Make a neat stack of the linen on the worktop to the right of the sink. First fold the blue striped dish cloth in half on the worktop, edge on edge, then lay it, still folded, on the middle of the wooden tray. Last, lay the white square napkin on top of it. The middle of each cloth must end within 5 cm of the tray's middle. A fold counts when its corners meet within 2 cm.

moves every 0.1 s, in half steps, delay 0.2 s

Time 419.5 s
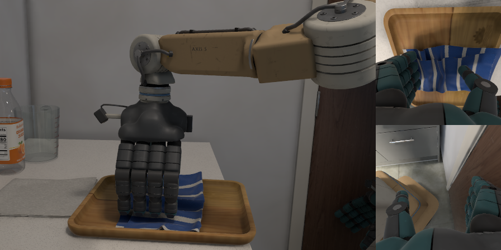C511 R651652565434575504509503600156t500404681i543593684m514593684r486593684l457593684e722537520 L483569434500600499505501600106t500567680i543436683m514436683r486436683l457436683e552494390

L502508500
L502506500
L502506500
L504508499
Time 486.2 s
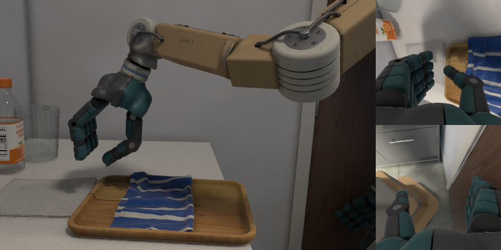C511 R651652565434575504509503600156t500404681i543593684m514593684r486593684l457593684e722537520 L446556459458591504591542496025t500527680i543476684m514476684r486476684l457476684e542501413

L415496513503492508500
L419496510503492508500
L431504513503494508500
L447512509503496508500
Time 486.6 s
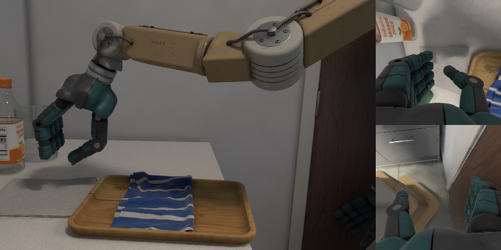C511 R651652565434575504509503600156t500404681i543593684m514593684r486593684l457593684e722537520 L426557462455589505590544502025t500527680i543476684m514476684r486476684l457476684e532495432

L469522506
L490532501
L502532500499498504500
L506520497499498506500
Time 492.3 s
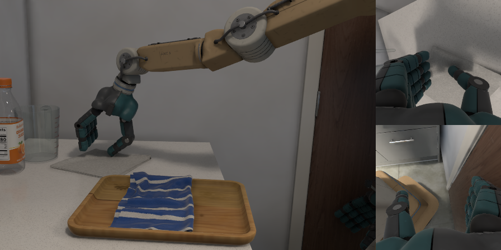C511 R651652565434575504509503600156t500404681i543593684m514593684r486593684l457593684e722537520 L438570526463591517592538496051t500542680i543465684m514465684r486465684l457465684e534490476

L535498491497494492500t500512500i500493500m500493500r500493500l500493500
L537498487497492494500
L534498485497492494500t500510500i500494500m500494500r500494500l500494500
L532498486497494494500i500495500m500495500r500495500l500495500
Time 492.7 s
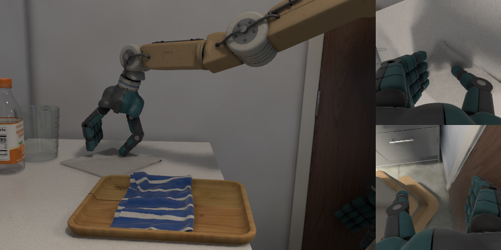C511 R651652565434575504509503600156t500404681i543593684m514593684r486593684l457593684e722537520 L445570525469594513595531500065t500550680i543459684m514459684r486459684l457459684e536495474

L532498486497494492500t500509499i500494500m500494500r500494500l500494500
L533498488497492492500t500508499i500495500m500495500r500495500l500495500
L531498488495492495500t500508499i500494500m500494500r500494500l500494500
L530496486495494495500t500507500i500495500m500495500r500495500l500495500
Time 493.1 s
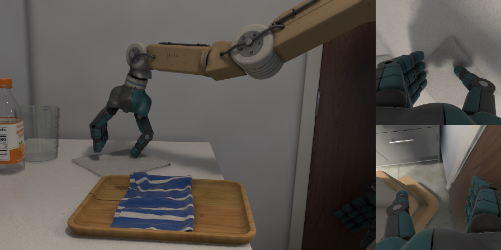C511 R651652565434575504509503600156t500404681i543593684m514593684r486593684l457593684e722537520 L451570523473596510596527504079t500558680i543453684m514453684r486453684l457453684e538500470

L532496486497494494500t500507500i500494500m500494500r500494500l500494500
L533496488497492494500i500495500m500495500r500495500l500495500
L531496488497492494500t500504500i500494500m500494500r500494500l500494500
L531496488495494495500t500500501i500495500m500495500r500495500l500495500
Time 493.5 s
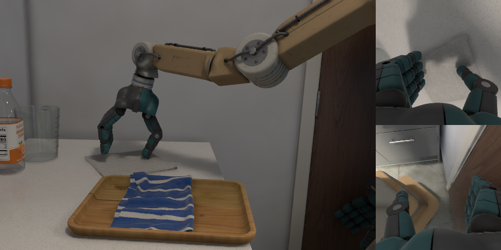C511 R651652565434575504509503600156t500404681i543593684m514593684r486593684l457593684e722537520 L458570520476597506597523509091t500564679i543447684m514447684r486447684l457447684e540505467

L531498488495494495500i500494500m500494500r500494500l500494500
L531496490497492492500
L531496490497492492500t500501501i500495500m500495500r500495500l500495500
L531498488495494495500
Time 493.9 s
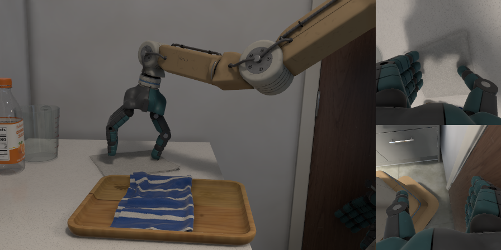C511 R651652565434575504509503600156t500404681i543593684m514593684r486593684l457593684e722537520 L464570518480598502597519514098t500565680i543441684m514441684r486441684l457441684e542508465

L530498486495494495500t500505500i500494500m500494500r500494500l500494500
L529496488497494494500t500503500i500497500m500497500r500497500l500497500
L525496491498494496500t500504500i500495500m500495500r500495500l500495500
L517498494498496496500
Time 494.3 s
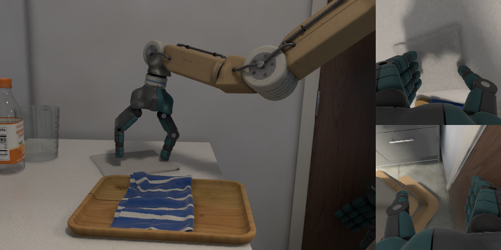C511 R651652565434575504509503600156t500404681i543593684m514593684r486593684l457593684e722537520 L470570515484599498597516518106t500567681i543436684m514436684r486436684l457436684e544511463

hold
L504496499
hold
hold
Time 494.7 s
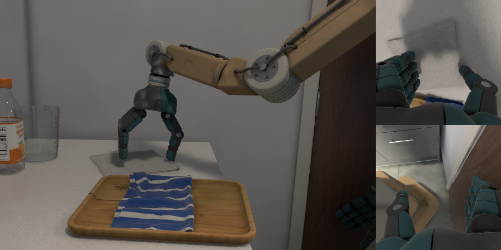C511 R651652565434575504509503600156t500404681i543593684m514593684r486593684l457593684e722537520 L472571514486599497597515520111t500570681i543433684m514433684r486433684l457433684e545512463

L498486496
L489480493500498500500
L479482493503488494500
L471490492504476487500t500501500
L467496492506470485500
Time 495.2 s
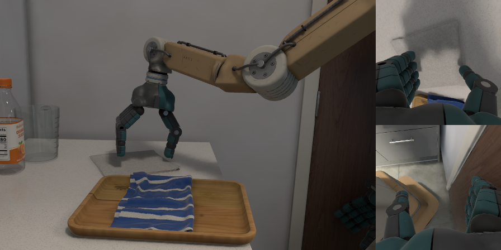C511 R651652565434575504509503600156t500404681i543593684m514593684r486593684l457593684e722537520 L469568513488599497596512524111t500570681i543433684m514433684r486433684l457433684e542508464

L473500493504472487500
L485504494503484494500
L498508496502494500500
L506506497
